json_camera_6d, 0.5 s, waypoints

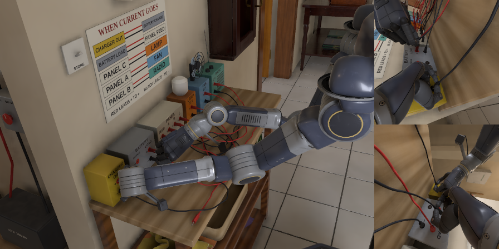R -88 113 1131, -64 39 66, -47 49 -74, 1, tips 18 36 106, 18 57 108, 6 46 63, -10 43 55, -22 42 50. L -187 215 1073, -51 60 62, -35 52 -78, 1, tips 18 -35 106, 21 -57 108, 7 -46 63, -10 -44 56, -22 -42 51. Base. Camera 757, -7 -85 -52
{"right": {"position": [-0.088, 0.113, 1.131], "rotation": [0.614, 0.779, 0.129, -0.468, 0.490, -0.736], "gripper": 0.001, "thumb": [0.018, 0.036, 0.106], "index": [0.018, 0.057, 0.108], "middle": [0.006, 0.046, 0.063], "ring": [-0.010, 0.043, 0.055], "little": [-0.022, 0.042, 0.050]}, "left": {"position": [-0.187, 0.215, 1.073], "rotation": [0.788, 0.613, 0.052, -0.350, 0.517, -0.781], "gripper": 0.001, "thumb": [0.018, -0.035, 0.106], "index": [0.021, -0.057, 0.108], "middle": [0.007, -0.046, 0.063], "ring": [-0.010, -0.044, 0.056], "little": [-0.022, -0.042, 0.051]}, "base": [0.000, 0.000, 0.000]}

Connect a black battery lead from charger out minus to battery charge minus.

{"right": {"position": [-0.087, 0.113, 1.131], "rotation": [0.613, 0.779, 0.130, -0.467, 0.491, -0.735], "gripper": 0.000, "thumb": [0.019, 0.044, 0.103], "index": [0.020, 0.048, 0.103], "middle": [0.006, 0.045, 0.062], "ring": [-0.011, 0.044, 0.055], "little": [-0.022, 0.042, 0.050]}, "left": {"position": [-0.189, 0.212, 1.071], "rotation": [0.785, 0.616, 0.058, -0.349, 0.518, -0.781], "gripper": 0.000, "thumb": [0.022, -0.055, 0.095], "index": [0.022, -0.039, 0.095], "middle": [0.007, -0.045, 0.062], "ring": [-0.010, -0.044, 0.056], "little": [-0.022, -0.042, 0.050]}, "base": [0.000, 0.000, 0.000]}
